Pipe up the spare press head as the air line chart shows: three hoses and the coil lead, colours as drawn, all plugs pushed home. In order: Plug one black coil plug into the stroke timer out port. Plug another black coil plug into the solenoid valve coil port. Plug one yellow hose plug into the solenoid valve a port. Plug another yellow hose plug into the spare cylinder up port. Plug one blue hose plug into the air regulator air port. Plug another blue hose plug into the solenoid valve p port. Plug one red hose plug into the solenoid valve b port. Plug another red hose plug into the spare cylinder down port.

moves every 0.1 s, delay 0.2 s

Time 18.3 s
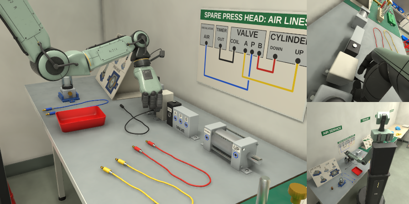C520 R499600511499598521535520409009t522536628i524577631m508552589r487548580e418549473

R472502521497465496500
R471503522498464496500
R471503521499464496500
R472503521500464495500
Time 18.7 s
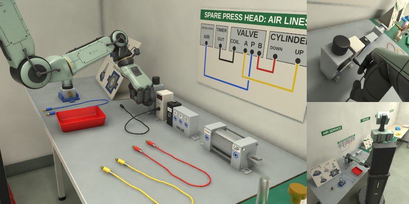C520 R486600519495599514576513436009t522536628i524577631m508552589r487548580e405554468

R473503522500464495500
R476502523501466496500
R481502523502468496500
R486503521502472497500
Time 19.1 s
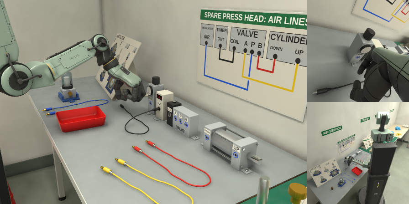C520 R474601528496599510599506485009t522536628i524577631m508552589r487548580e393557458

R488503519502476498500
R491505515502482498500
R494507510502487499500
R497505505502493500500
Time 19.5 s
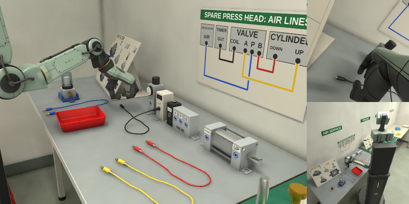C520 R468602537496600509597501526009t522536628i524577631m508552589r487548580e389557453

hold
hold
hold
R500507506500500500500
